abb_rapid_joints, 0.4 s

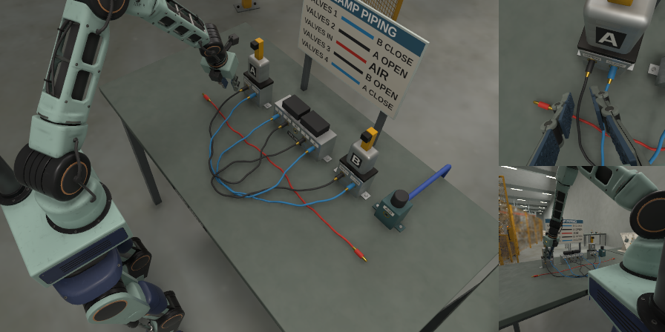R joints -30 41 -15 100 45 21 -53, 615 224 119, 36 23 -90, 54 -84 1, 29. Torso joints 437. Base. Camera 79 -606 1008, 35 47 -81, 80 -59 0
MoveAbsJ [-29.6,40.8,-14.9,99.7,45.0,20.9,-52.5], vmax, fine, tool0;
g_MoveTo 29.5;
Set_torso [437.1];
Set_base [0.0,0.0,0.0];

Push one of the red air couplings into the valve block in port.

MoveAbsJ [-21.5,41.5,-6.5,98.1,44.6,25.8,-71.2], vmax, fine, tool0;
Set_base [0.2,0.0,0.0];
